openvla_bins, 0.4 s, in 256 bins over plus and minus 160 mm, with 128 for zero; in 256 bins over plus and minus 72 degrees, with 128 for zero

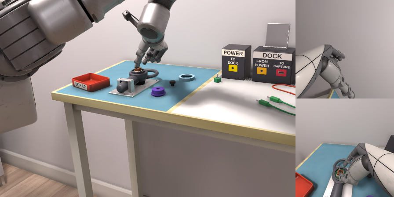R -20 -119 1164, -43 65 63, 59 -32 74, 14, tips 15 30 134, 16 72 135, 7 47 80, -11 44 71. L -453 -397 1341, 99 -14 6, 8 19 -98, 104, tips 9 10 133, 25 -112 135, 6 -113 135, -11 -113 131. Base. Camera 1185, -7 -93 -36

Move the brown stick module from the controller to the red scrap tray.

122 134 134 124 131 123 22 129 130 128 128 128 128 128 128 129 128 128 129 128 128 128 128 128 128 255 128 128 128 128 128 128 128 128 128 128 128 128 128 128 128
